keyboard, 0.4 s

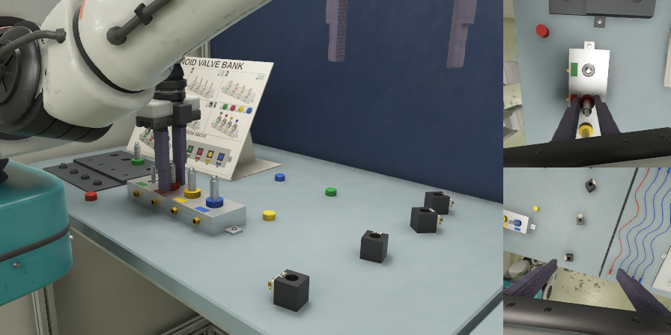R 160 30 566, 0 100 0, 80 0 -61, 128. L -157 300 922, -1 100 0, 57 0 82, 31. Base. Camera 339, 0 28 96, 100 -1 0

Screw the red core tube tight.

L> e17 x31
